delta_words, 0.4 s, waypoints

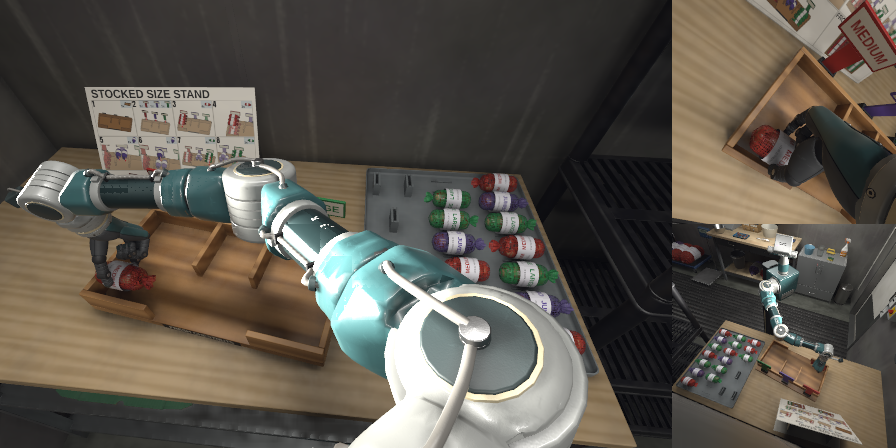R -427 561 372, -8 89 -45, 19 46 87, 33, tips 16 14 124, 14 78 125, 6 45 63, -10 43 56, -22 42 51. Base. Head -55 48. Camera 1472, 0 75 67, 100 0 0

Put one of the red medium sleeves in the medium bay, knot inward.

R down 32 tipaway 0 close 15t500514498i502486498m500500500r500499500l500500500 B500500500 E500500
